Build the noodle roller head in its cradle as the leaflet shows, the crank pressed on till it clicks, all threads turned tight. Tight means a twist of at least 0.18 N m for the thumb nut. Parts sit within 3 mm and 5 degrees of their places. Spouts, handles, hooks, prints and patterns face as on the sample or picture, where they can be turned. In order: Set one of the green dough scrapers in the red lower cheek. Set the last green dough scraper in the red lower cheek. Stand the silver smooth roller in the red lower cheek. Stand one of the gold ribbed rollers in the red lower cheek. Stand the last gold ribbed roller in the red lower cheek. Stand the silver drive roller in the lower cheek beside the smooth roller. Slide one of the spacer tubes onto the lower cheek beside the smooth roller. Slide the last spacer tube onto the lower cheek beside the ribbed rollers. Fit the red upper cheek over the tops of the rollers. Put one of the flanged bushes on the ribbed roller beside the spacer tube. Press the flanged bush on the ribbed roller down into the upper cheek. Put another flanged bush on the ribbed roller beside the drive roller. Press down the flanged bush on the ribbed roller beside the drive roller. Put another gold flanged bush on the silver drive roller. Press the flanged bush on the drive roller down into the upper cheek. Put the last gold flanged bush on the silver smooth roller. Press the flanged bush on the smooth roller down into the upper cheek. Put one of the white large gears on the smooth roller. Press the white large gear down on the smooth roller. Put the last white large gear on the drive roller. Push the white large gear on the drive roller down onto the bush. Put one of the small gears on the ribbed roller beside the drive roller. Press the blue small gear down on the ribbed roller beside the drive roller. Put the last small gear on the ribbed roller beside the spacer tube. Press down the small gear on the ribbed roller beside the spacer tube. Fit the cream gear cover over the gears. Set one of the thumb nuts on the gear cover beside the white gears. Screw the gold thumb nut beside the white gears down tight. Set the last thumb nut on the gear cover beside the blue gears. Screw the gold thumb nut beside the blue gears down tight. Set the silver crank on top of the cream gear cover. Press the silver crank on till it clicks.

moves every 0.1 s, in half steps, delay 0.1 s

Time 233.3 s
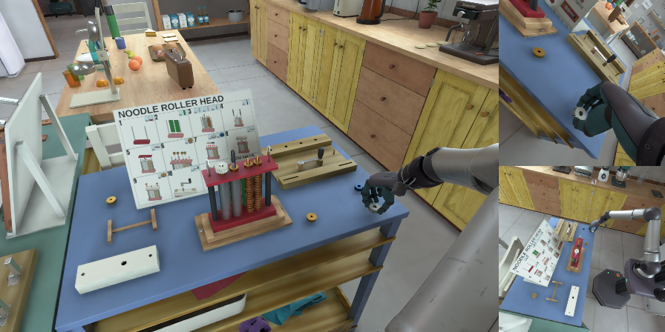C537 R583650399501600498443503582022t515528624i521564625m503565626r487559622l473561610e578551310

R450380478
R429388468500502500500
R407402460
R391418454500504500500
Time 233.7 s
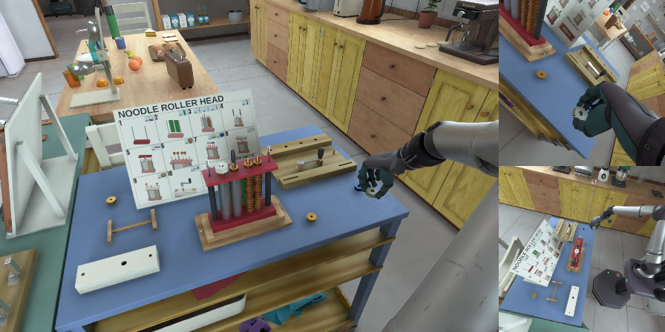C537 R575632395501600498444502583023t515527624i521564626m504565625r487559622l473561610e570539303

R383428452t500510498
R379434455t500511497i499494498
R378434460498502501500t501512497i499493498
R375434467498504501500
